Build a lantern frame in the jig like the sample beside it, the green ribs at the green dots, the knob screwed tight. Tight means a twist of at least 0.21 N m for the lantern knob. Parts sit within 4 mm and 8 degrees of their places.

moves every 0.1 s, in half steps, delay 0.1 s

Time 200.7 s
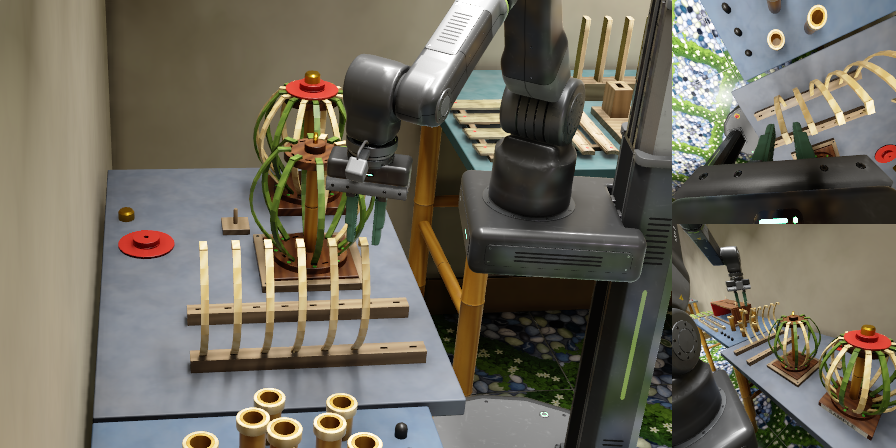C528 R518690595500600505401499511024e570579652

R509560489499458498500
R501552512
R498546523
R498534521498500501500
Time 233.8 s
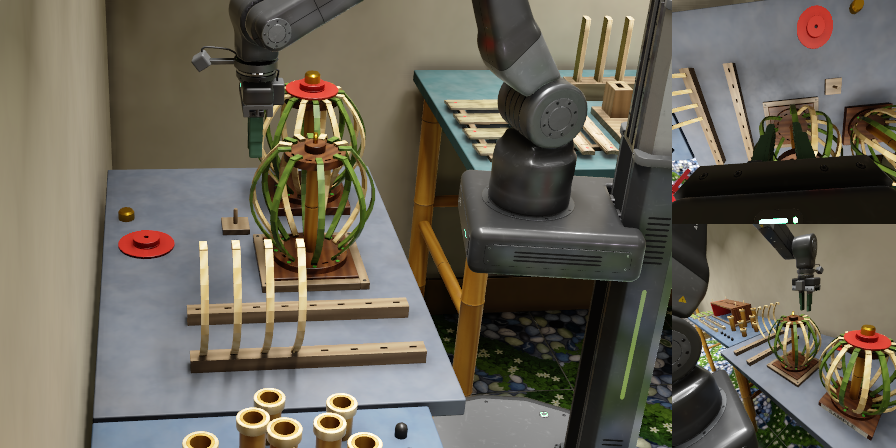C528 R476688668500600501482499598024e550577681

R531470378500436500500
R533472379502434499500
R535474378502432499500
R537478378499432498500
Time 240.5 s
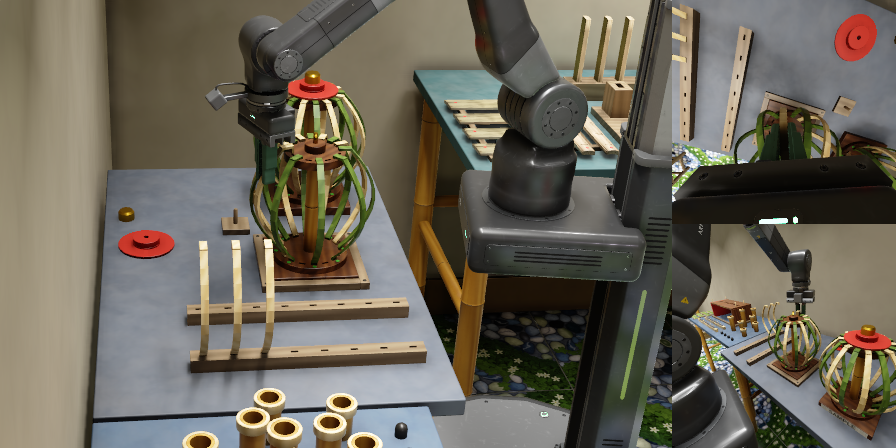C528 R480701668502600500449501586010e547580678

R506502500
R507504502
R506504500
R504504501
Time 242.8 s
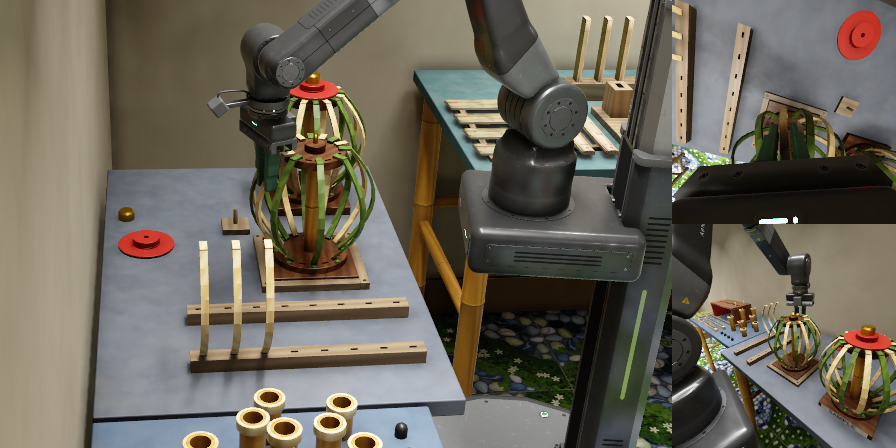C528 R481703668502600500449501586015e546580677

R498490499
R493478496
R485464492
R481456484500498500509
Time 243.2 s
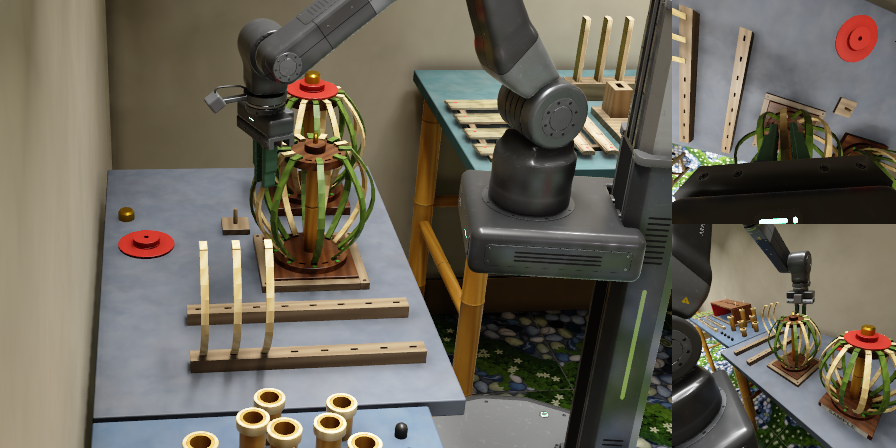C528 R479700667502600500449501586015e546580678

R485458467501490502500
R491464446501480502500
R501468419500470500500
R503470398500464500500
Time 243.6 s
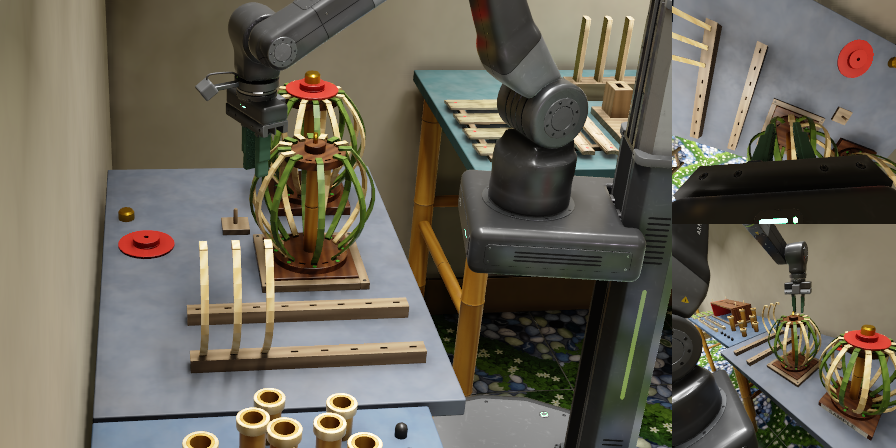C528 R476692659501600500440500580024e549579676

R506470384500458500500
R509470381502456499500
R513470382502456499500
R516472384500454500500
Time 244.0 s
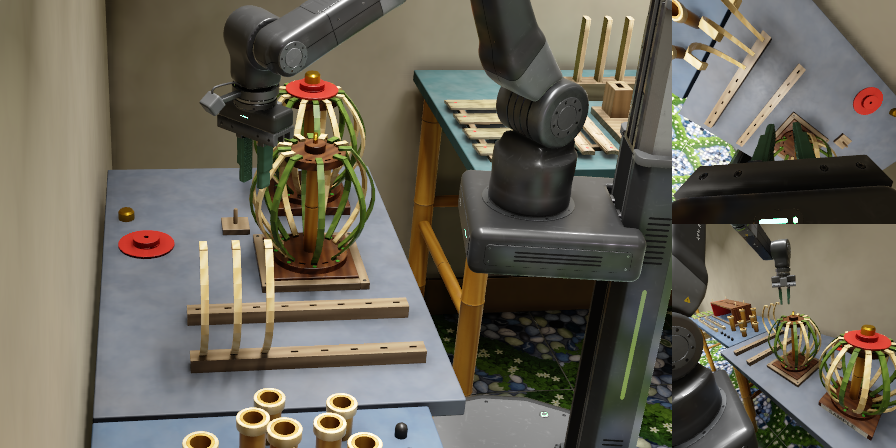C528 R477686634501600502418500558024e550581666

R518476383500452500500
R520484383500450500500
R525504385502450499500
R526526391502452499500
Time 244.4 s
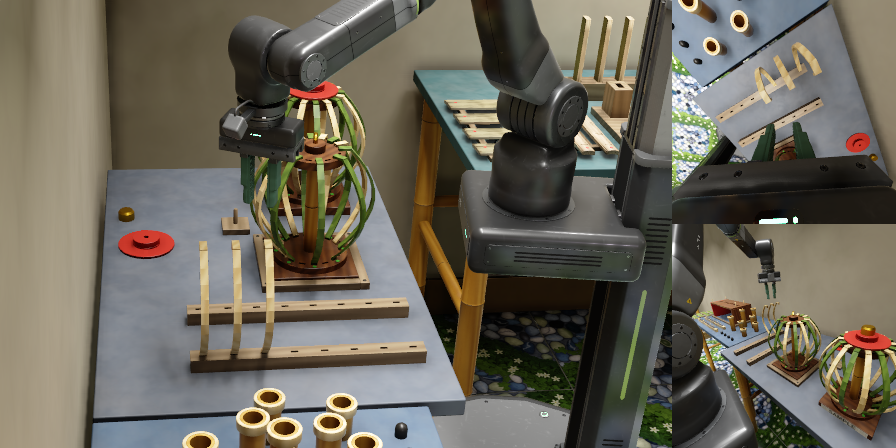C528 R481682608500600503403500525024e551585655

R525548402502456499500
R521562418500460500500
R515562448500468500500
R507554481500478500500
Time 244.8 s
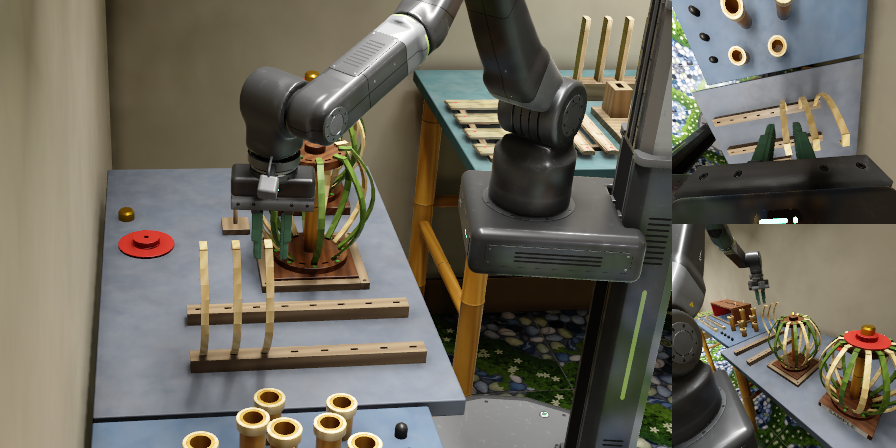C528 R485693588500600506400500493024e550595640

R502546506
R500544521498498501500
R498536523
R499526519500500500476
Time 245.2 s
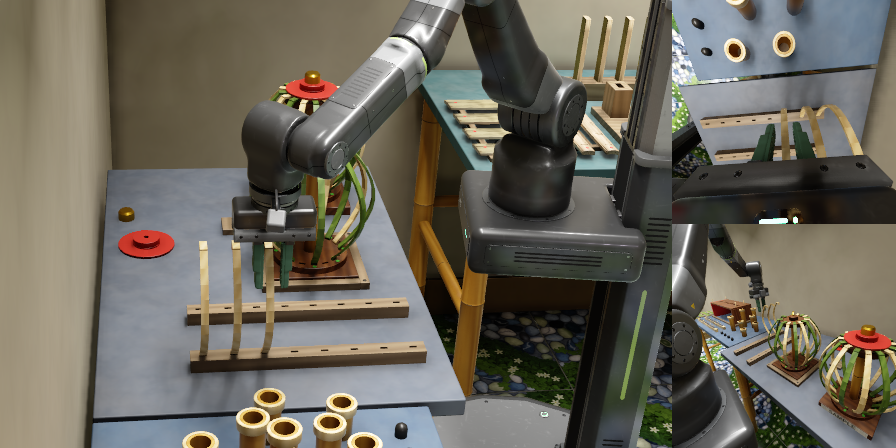C528 R485704589499600505401500486024e548599637

R501514510
hold
hold
hold
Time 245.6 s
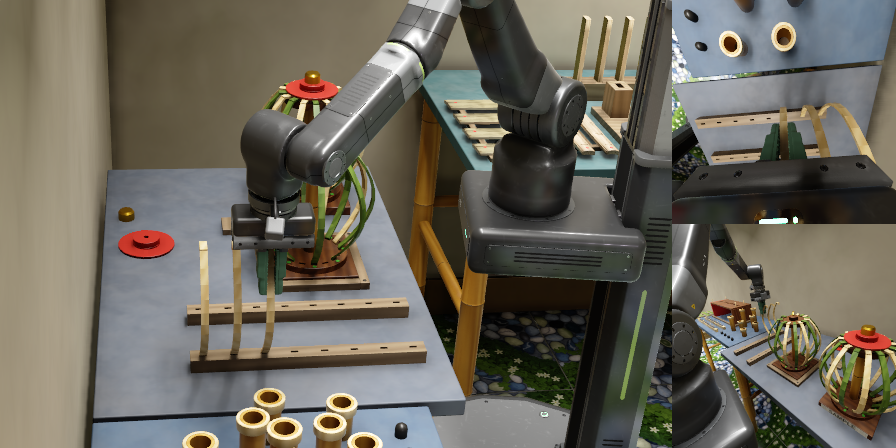C528 R485706590499600505401500486010e547599637

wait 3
R501498504
hold
R501498504
hold
hold
R501486504
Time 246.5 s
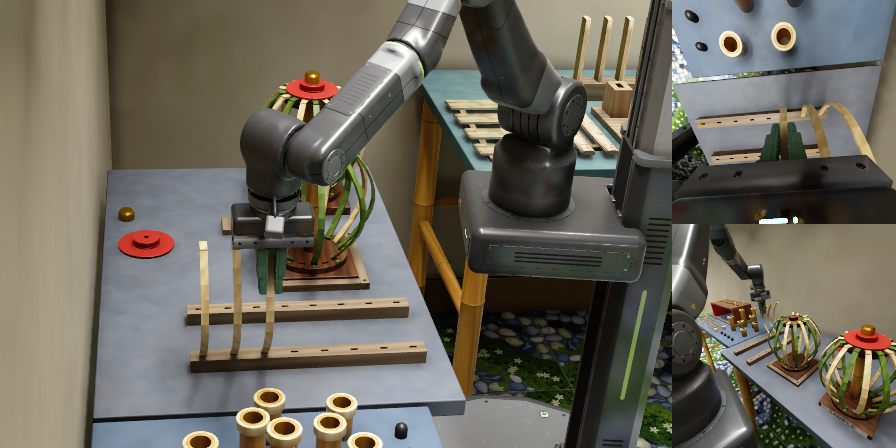C528 R485706591500600505401500486010e547599637

R501470504
R503458503
R504454507500502500500
R505458526498506501500
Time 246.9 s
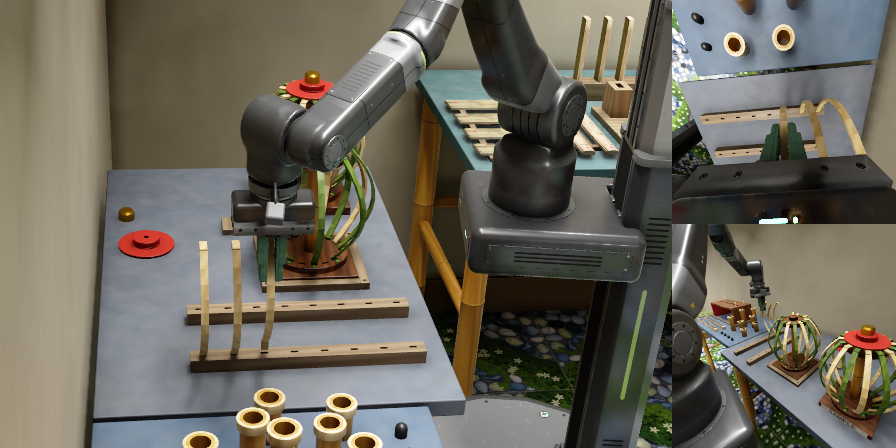C528 R485700591499600505401500486010e548597639

R506466552498512501500
R509472585498518501500
R511478609498520501500
R511484623498520501500
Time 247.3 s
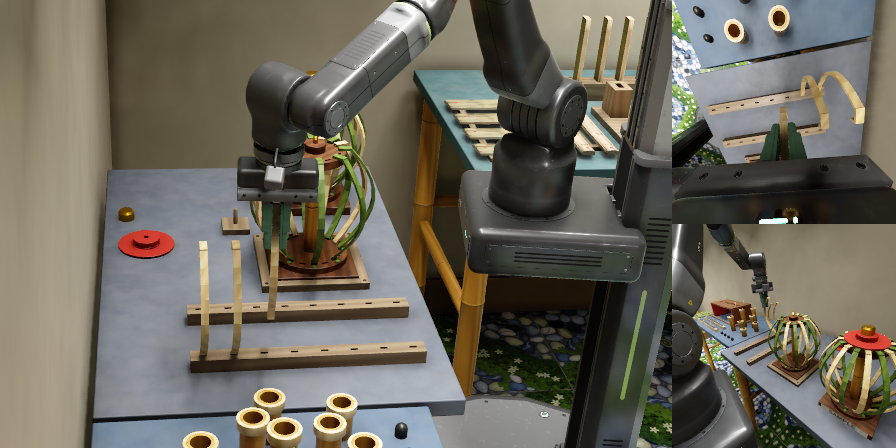C528 R486694604499600504400499497010e551590647

R510488626498522499500
R512494625498524499500
R514504620498522499500
R519518609498520499500
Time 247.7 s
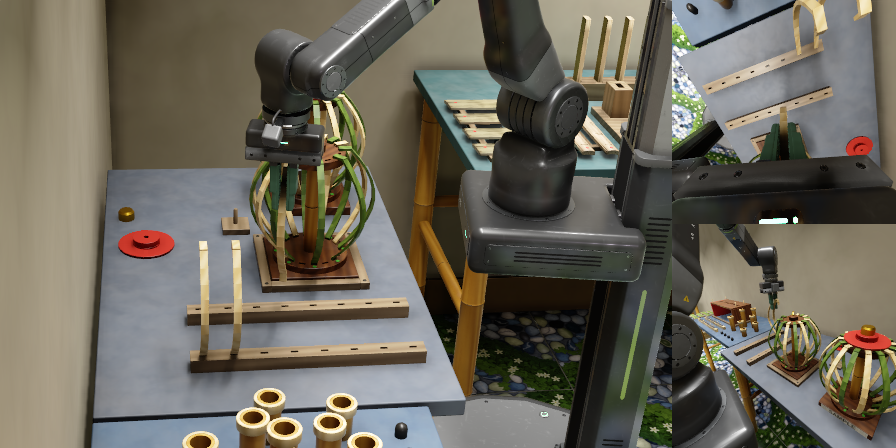C528 R489692631500600501401500513010e555580662

R520528590498516501500
R515528562500512500500
R510520537
R505510517500502500500
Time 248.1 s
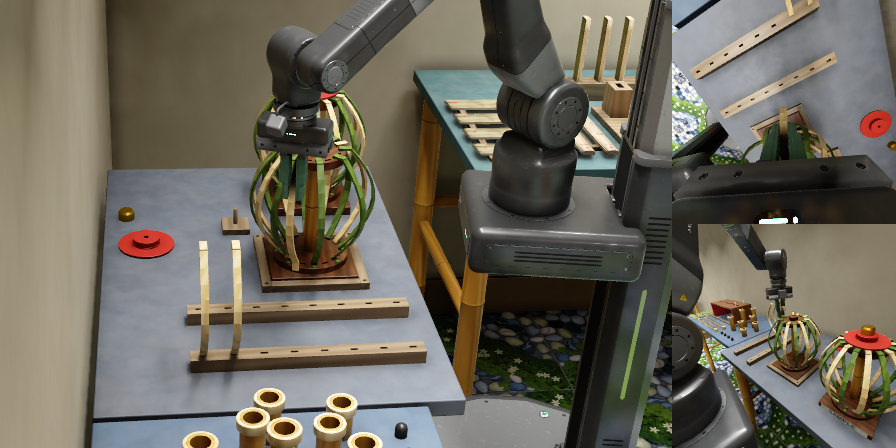C528 R492698648501600500403501524010e556577671

R504502505
hold
hold
hold
R501500504
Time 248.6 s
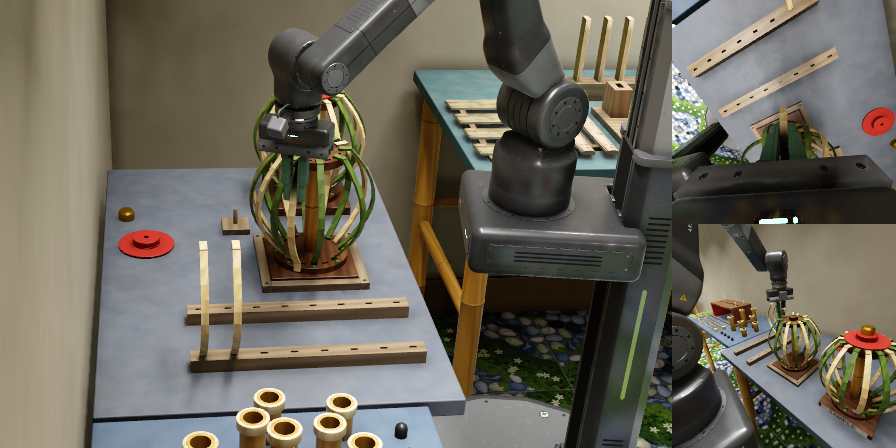C528 R492699649501600500403501524010e556577671

R503500510
R504500514
R504498514
R505498511
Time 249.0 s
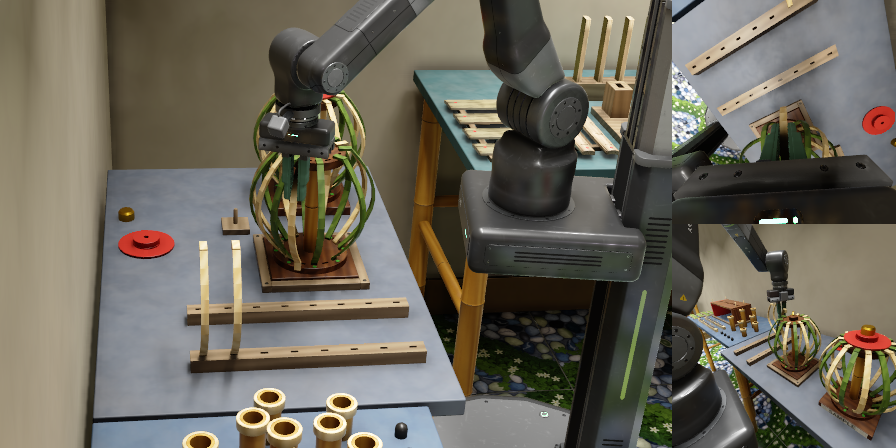C528 R493699650501600500403501524010e556577672

R505498511
R504500514
R504500514
R506500513
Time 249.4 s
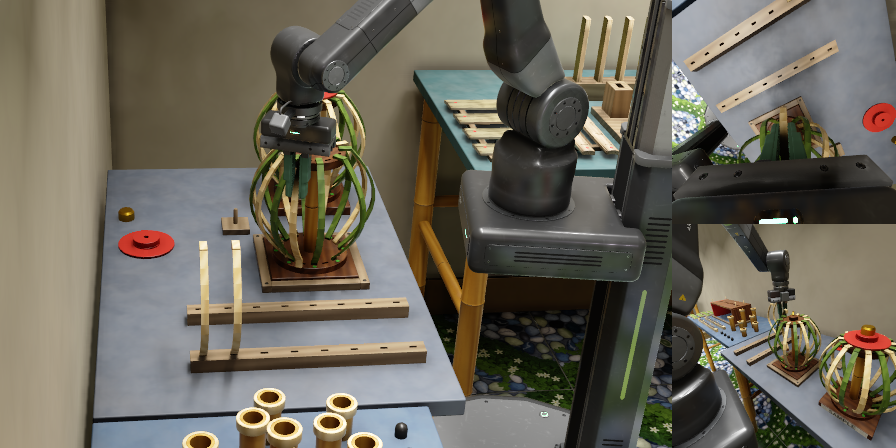C528 R493699653501600500403501524010e556576673

R506498513
R504498514
R503498512
R503500512
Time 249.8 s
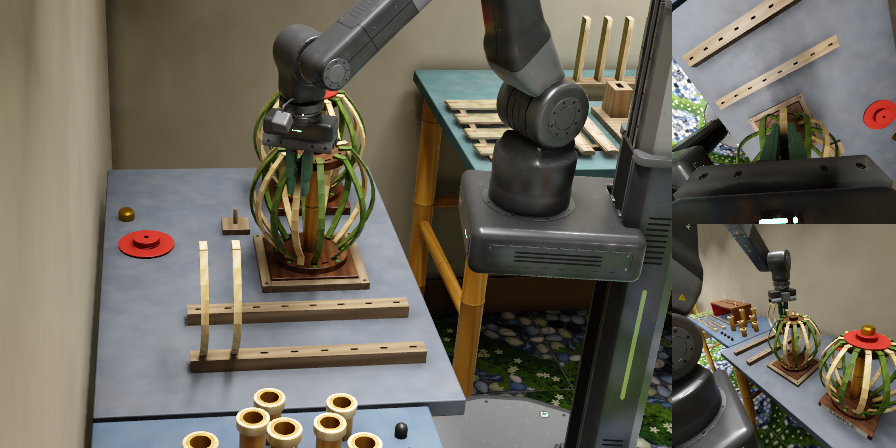C528 R494699655501600500403501524010e557576674

R504500514
R504500514
R505500511
R505502509
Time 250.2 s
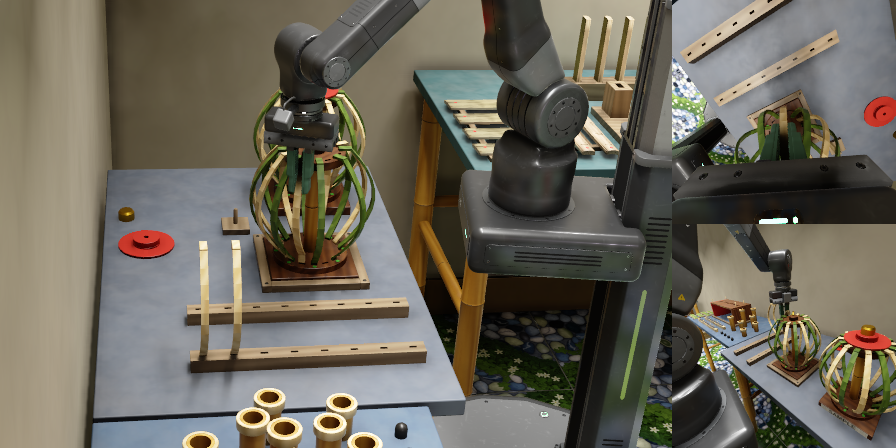C528 R494699658501600500403501524010e557575675

hold
R501502504
R501504502
R502504501
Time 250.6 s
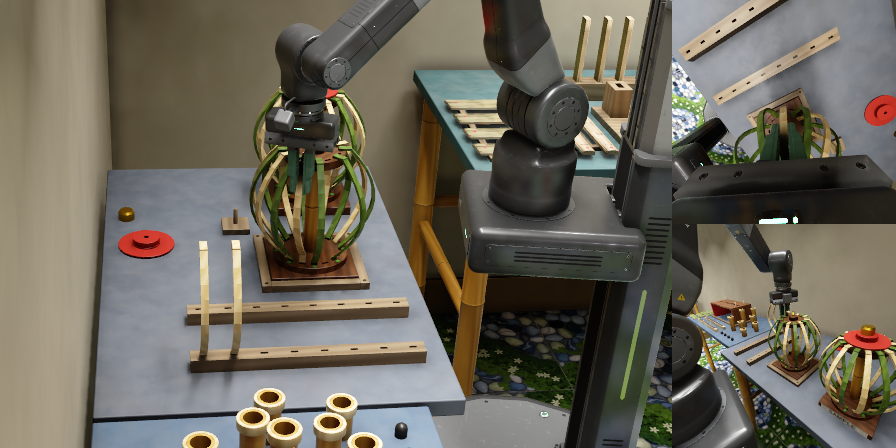C528 R495700659501600500403501524010e557575676

R502504499
R501502498
R501502498
R501504498
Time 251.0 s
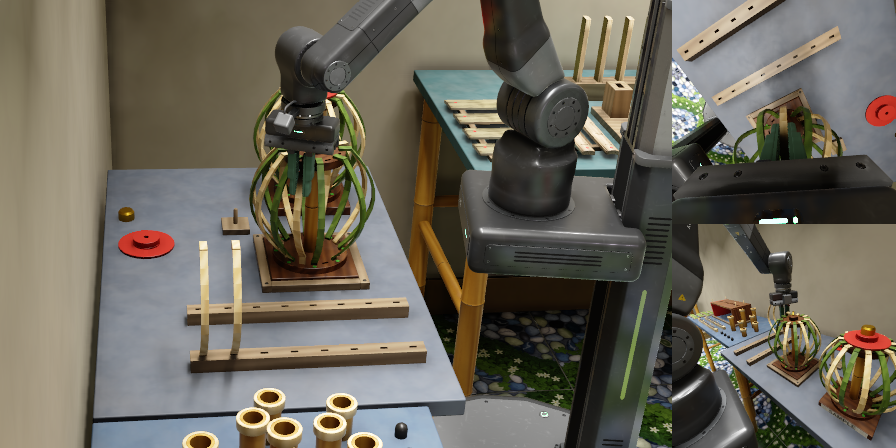C528 R495701658501600500403501524010e556576675

R502506499
R500506500
R500508500
R501510502
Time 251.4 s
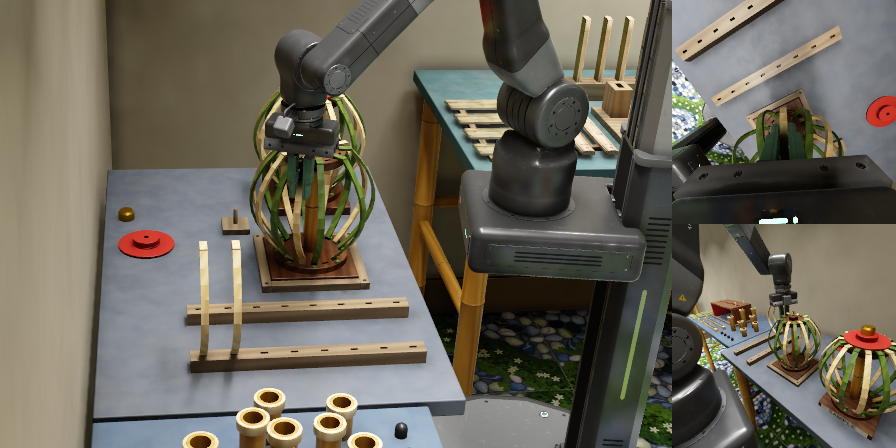C528 R494702658501600500403501524010e556576674

R502506501
R502502501
hold
hold
R502500501500500500510
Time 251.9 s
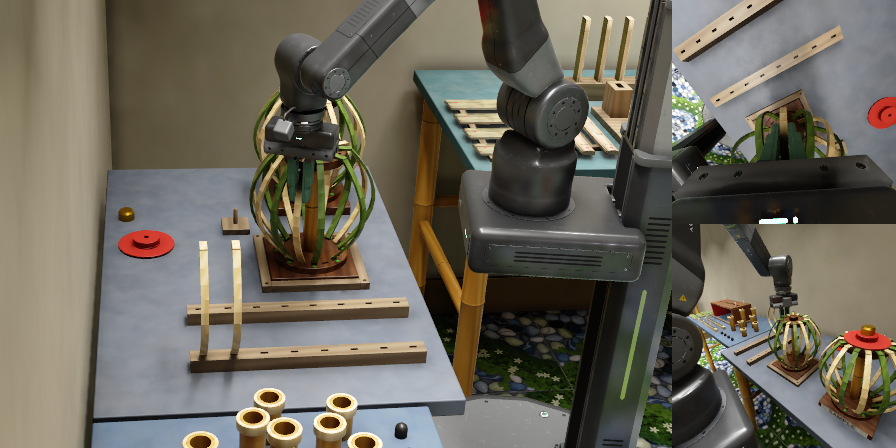C528 R494703658501600500403501524010e555577674

R502500501500500500505
hold
hold
hold
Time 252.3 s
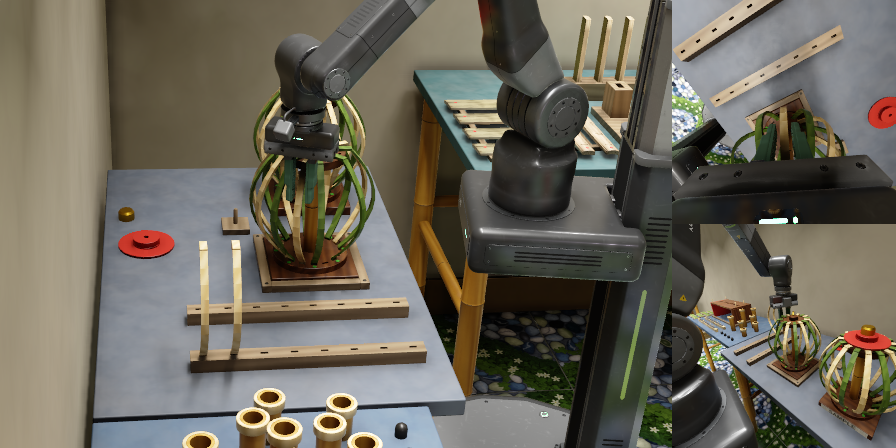C528 R495704658501600500403501524016e555577674

hold
R500498500
R499488496
R499476490
R497462482
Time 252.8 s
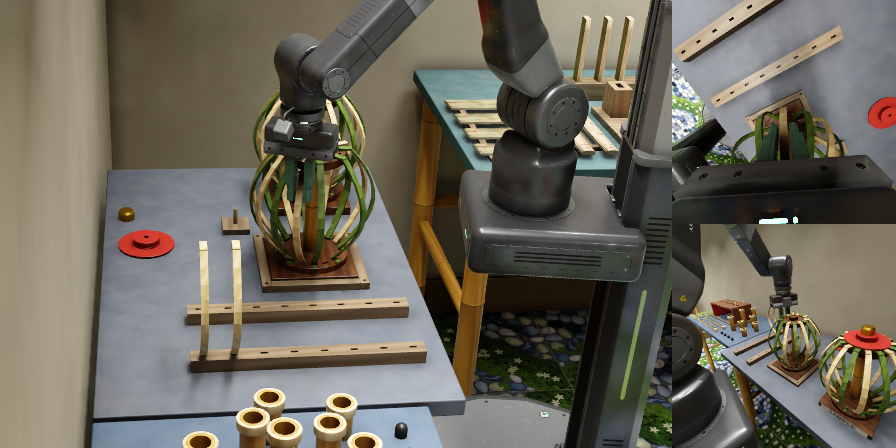C528 R494703658501600500403501524015e555577674

R495450474500500500509
R490444455500494500500
R486444433500486500500
R483450409500482500500
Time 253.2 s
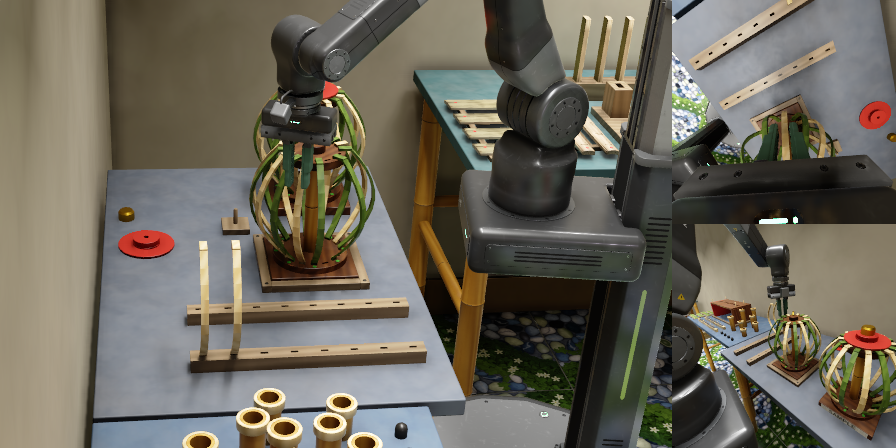C528 R493693651501600500403501522015e559575674

R483458393502480499500
R485466384502480501500
R487472383502480501500
R485478384502482501500
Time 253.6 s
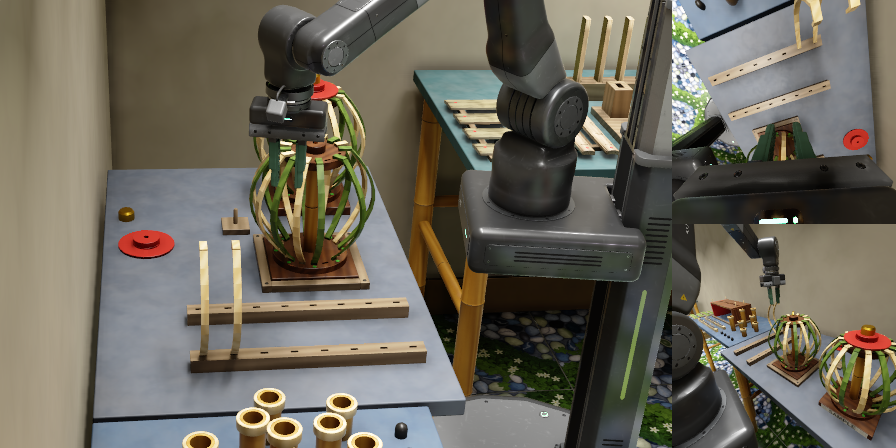C528 R489684629500600502400500508024e559578666

R478488384502484499500
R473508385500484500500
R466528391500486500500
R463548404502488501500
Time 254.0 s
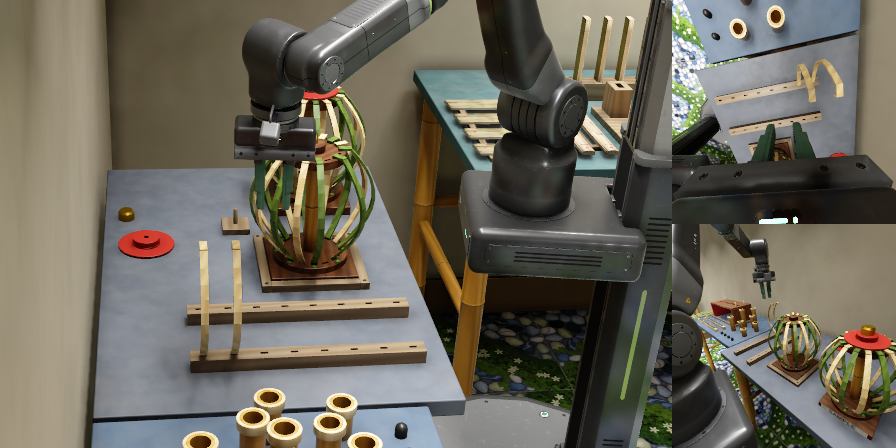C528 R484682604500600504400500495024e553586651

R461562417501488502500
R468564444500492500500
R477558475498496501500
R486550504
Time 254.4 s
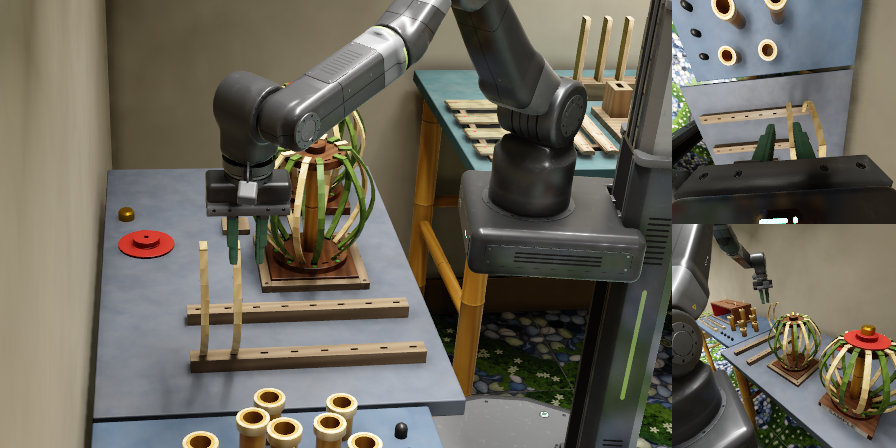C528 R476694586500600506401501487024e544602636

R493544521
R498536523
R500528521500498500476
R501516512
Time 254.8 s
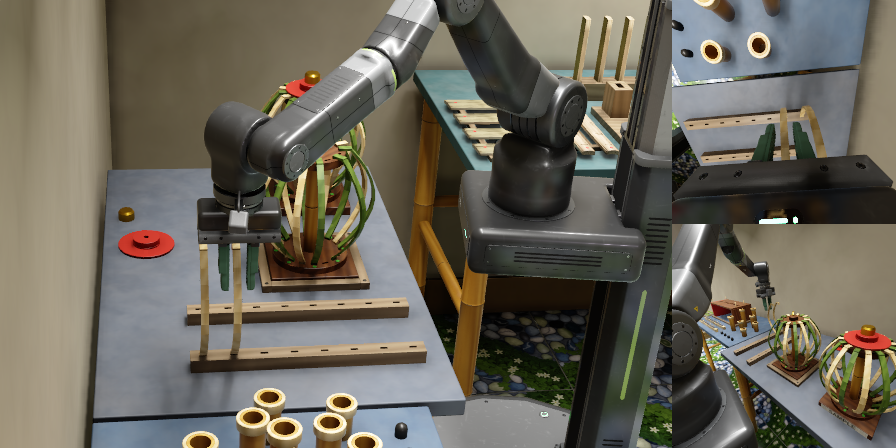C528 R474704588500600505401500487024e541605635

hold
hold
R503498503
hold
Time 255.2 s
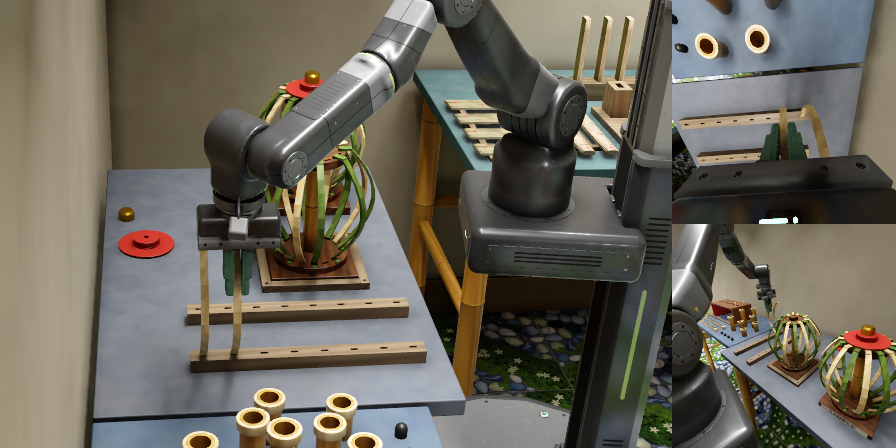C528 R474706589500600505401500486010e540606635

hold
hold
R502484501
R502470501
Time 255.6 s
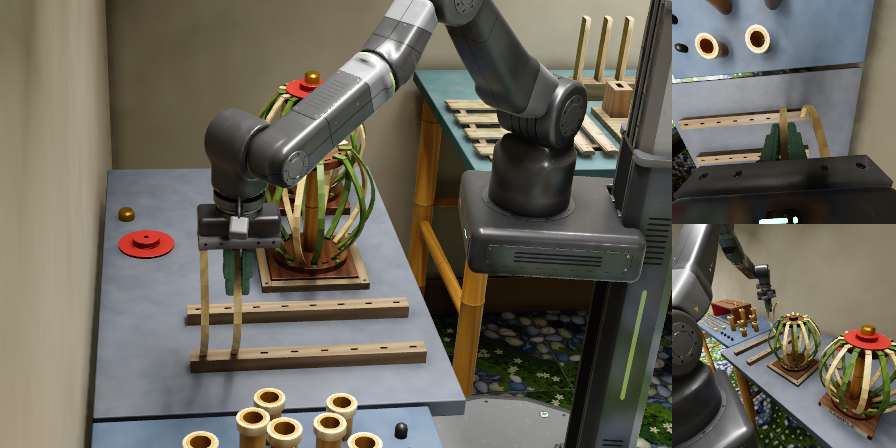C528 R474706589500600505401500486010e540606635

R503456503
R506452507
R520458526500494500500
R538466548500490500500
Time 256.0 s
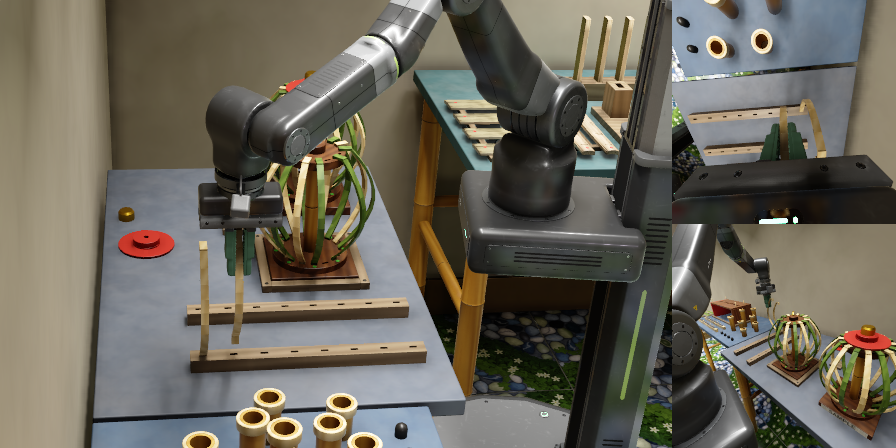C528 R474698590500600505401500485010e542602637

R558472575500486500500
R572474594498482499500
R576480604498480499500
R577486605498478499500
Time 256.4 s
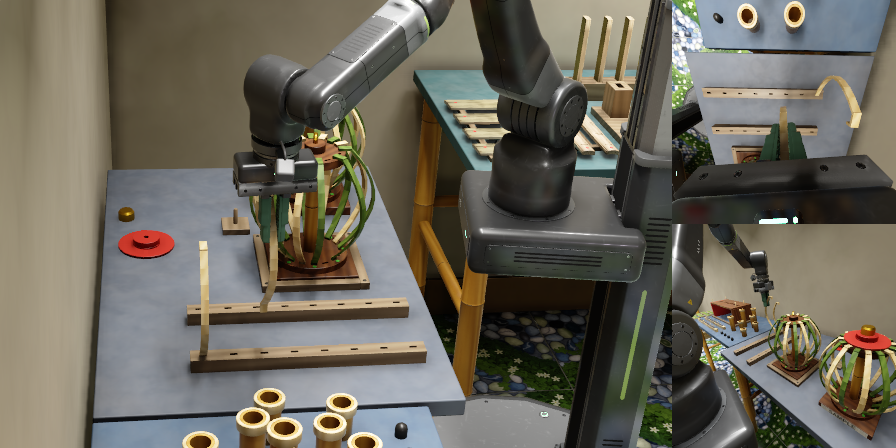C528 R487692607499600503404500474010e551589649

R577496605499478498500
R575504608499480498500
R573512608498482499500
R571516607498484499500
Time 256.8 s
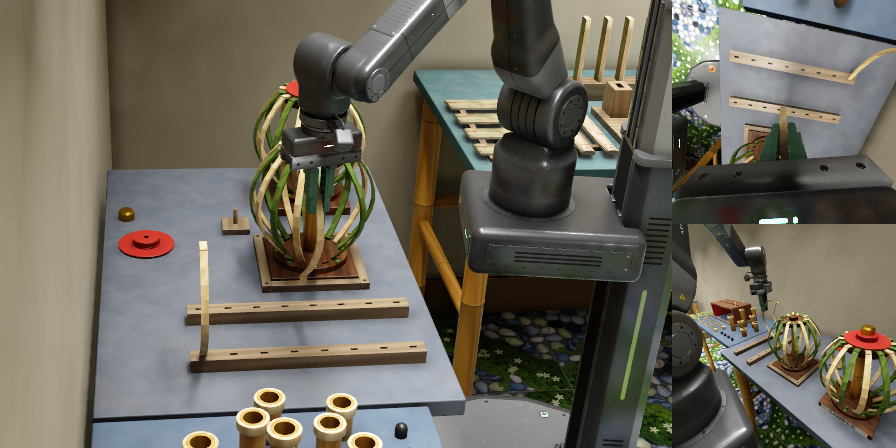C528 R503692629499600502409500459010e563576664

R562520599499486498500
R551522588499488498500
R532520564500492500500
R515516539500494500500
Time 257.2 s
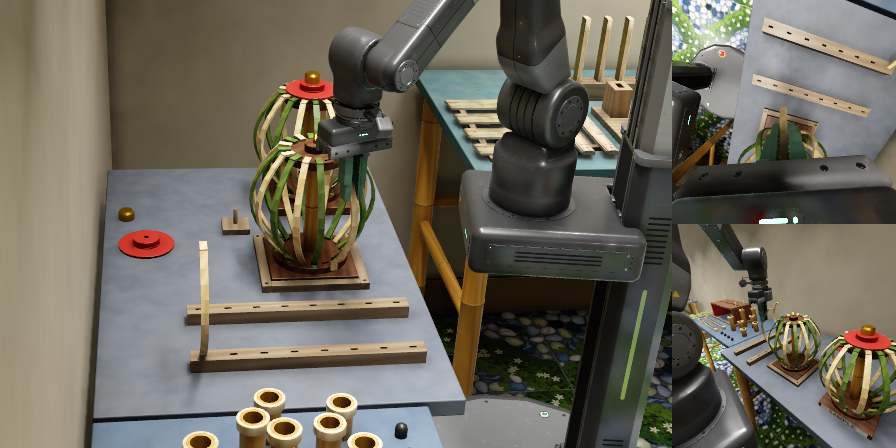C528 R515697649500600500413500450010e571571676

R505510519
hold
hold
hold
hold
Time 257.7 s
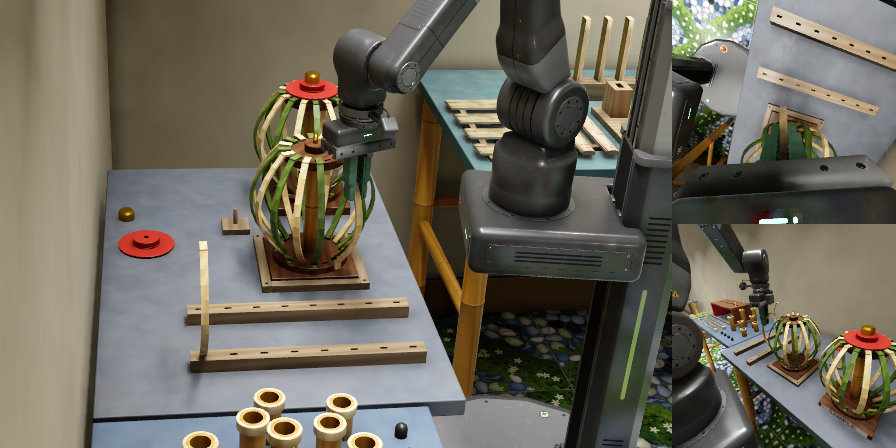C528 R516699653500600500414500448010e572570677

hold
hold
R500500500
hold
R500500500
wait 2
R499500504
R498500507
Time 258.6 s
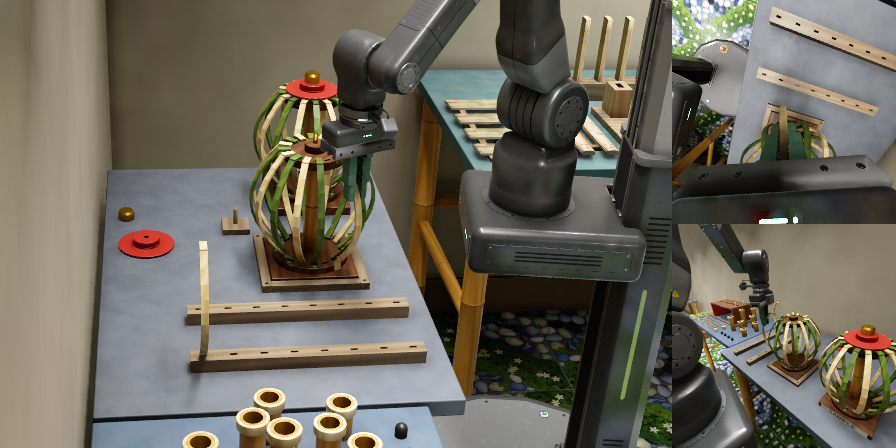C528 R516699652500600500414500449010e572570677

R497500511
R495500512
R495500512
R495500512
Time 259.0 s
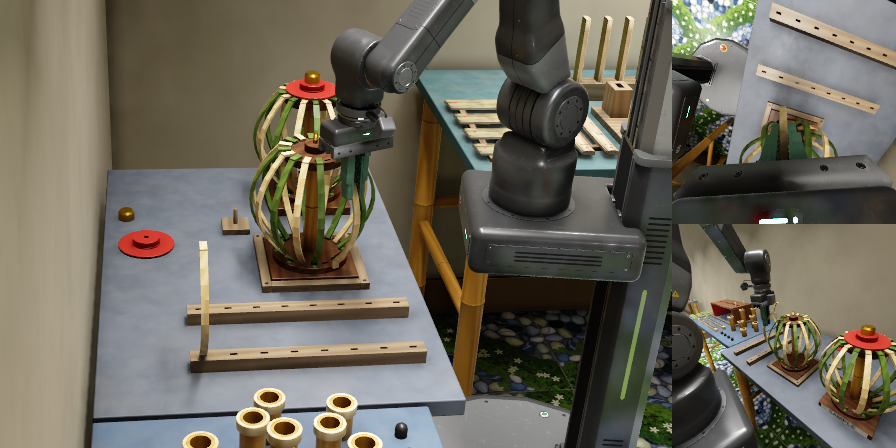C528 R515699654500600500414500449010e571570677

R495500512
R494500510
R494500510
R495500512
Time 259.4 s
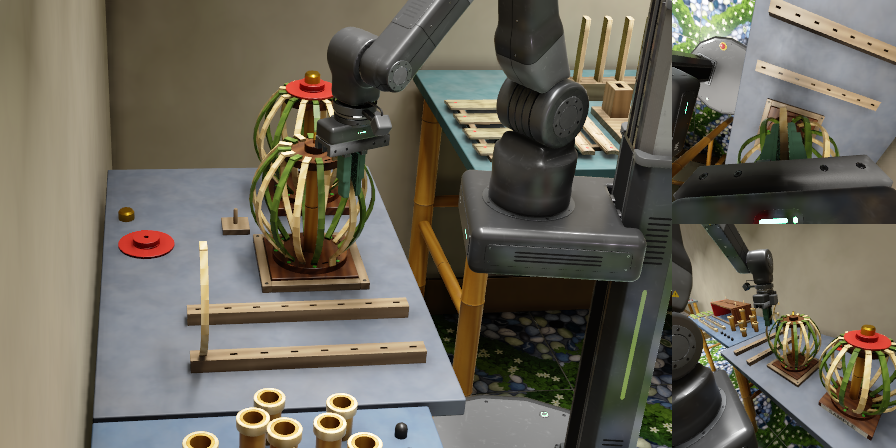C528 R514699656500600500414500449010e570570678

R495500512
R495500512
R495500512
R494500510
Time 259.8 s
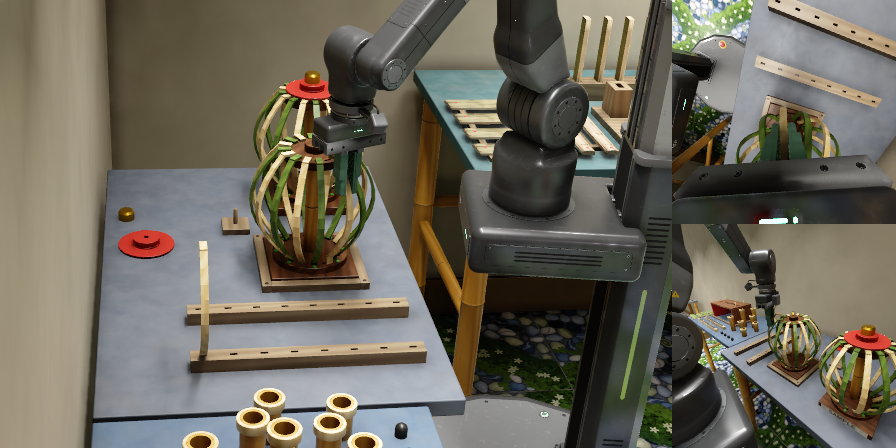C528 R513699658500600500414500449010e569571678

R494500510
R496500509
R498500507
R501502502
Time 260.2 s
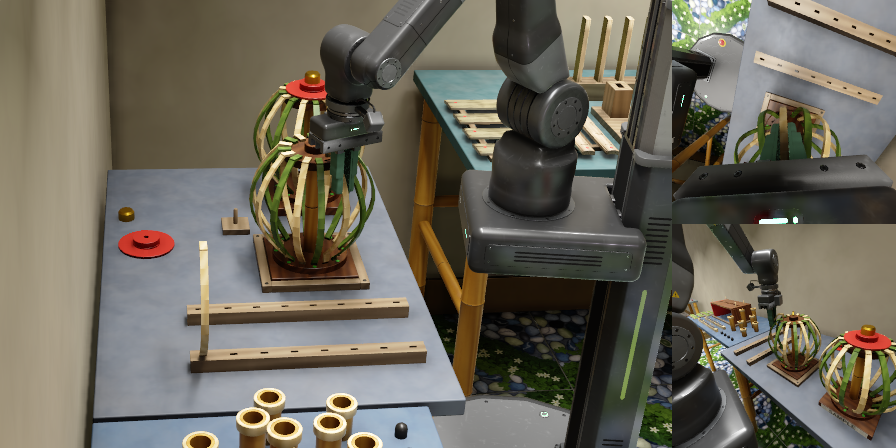C528 R512700660500600500414500449010e569571679

R501504502
R501504502
R502504501
R502504499
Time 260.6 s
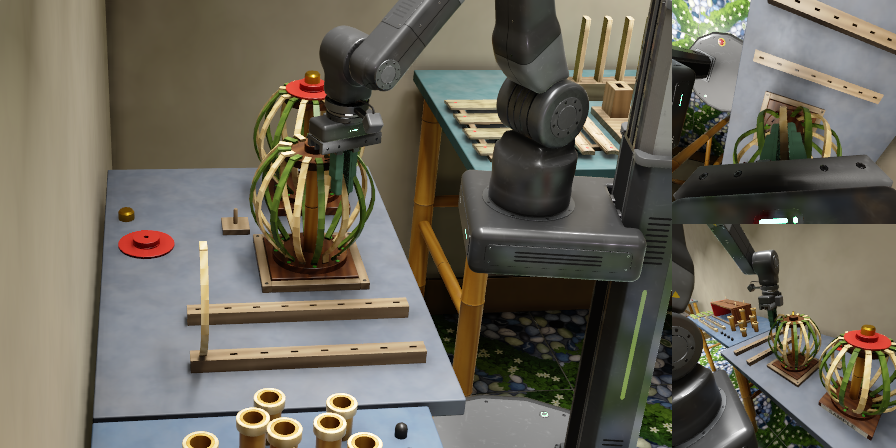C528 R511700661500600500414500449010e568571679

hold
R501504502
R501506502
R502506501
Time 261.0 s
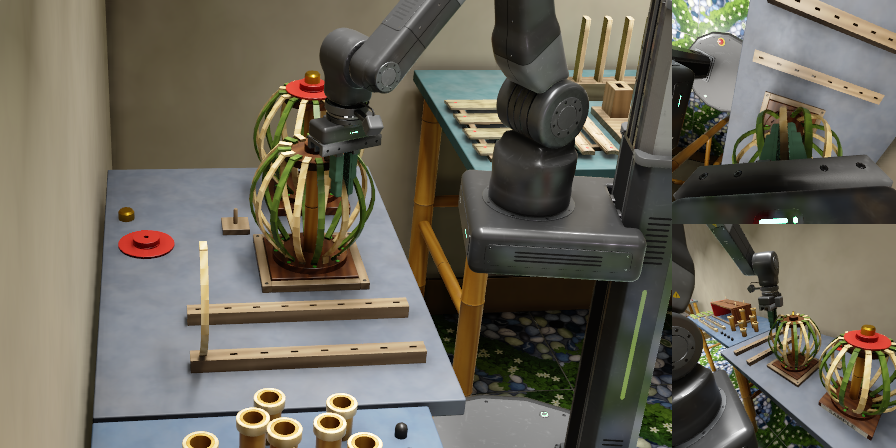C528 R511701661500600500414500448010e567571678

R502506501
R501508502
R501508502
hold
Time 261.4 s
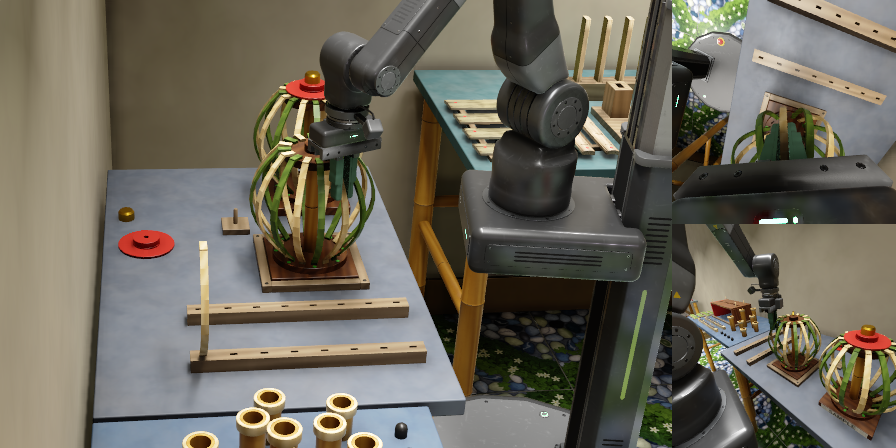C528 R511703661500600500414500449010e566572677

R502502501
hold
hold
hold
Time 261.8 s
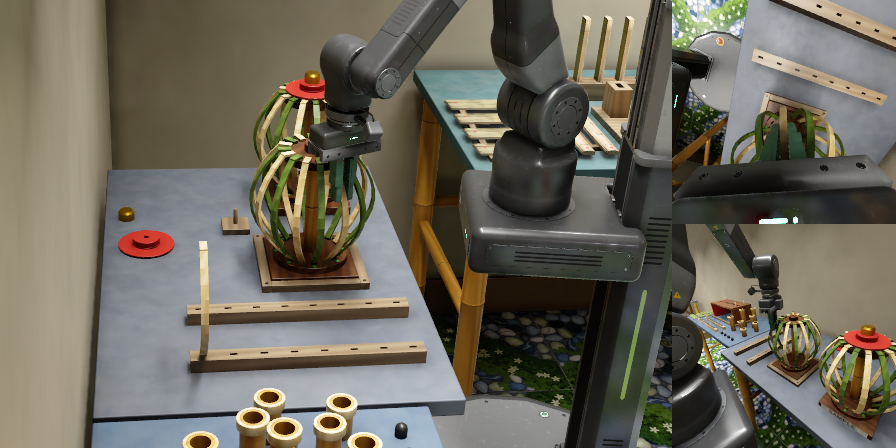C528 R511704661500600500414500448010e566572677

R501500502
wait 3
R502500501500500500510
R502500501500500500505
hold
R500500500
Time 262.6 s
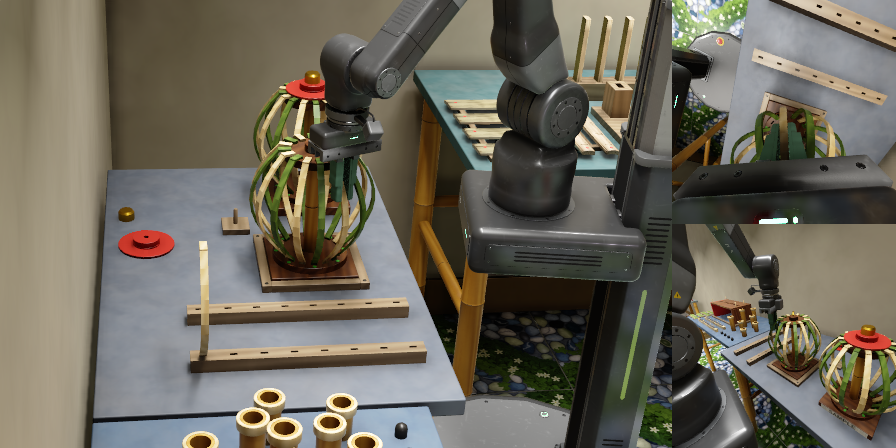C528 R512704661500600500414500448010e566572677

hold
hold
R502498501
R503488497
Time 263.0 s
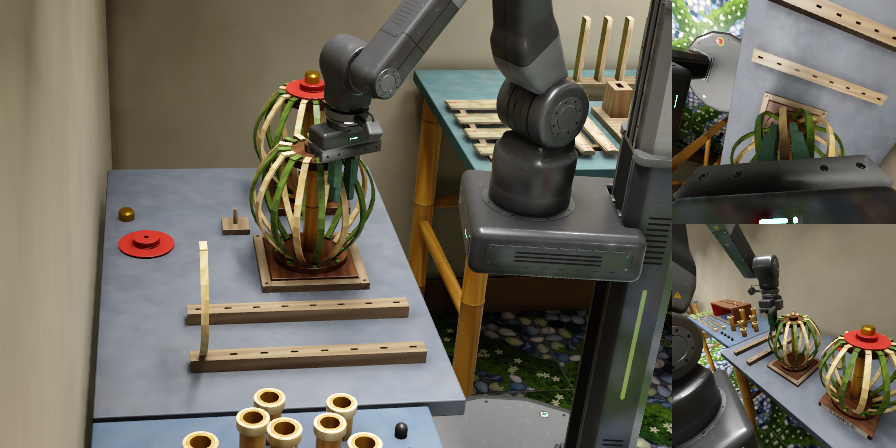C528 R511704661500600500414500449015e566572677

R508478492
R510464485
R513456478500502500509
R500460463500504500500
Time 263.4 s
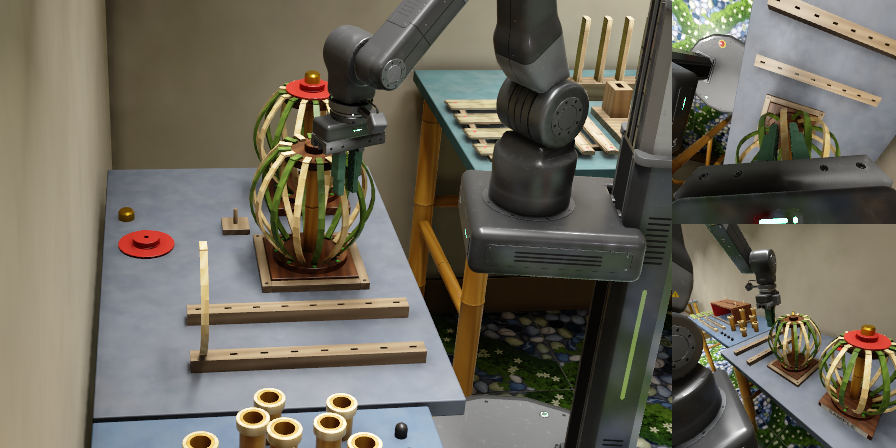C528 R513698658500600500414500449015e570571679

R484470442500506500500
R467476418502510499500
R455480398502512499500
R448482388500514500500
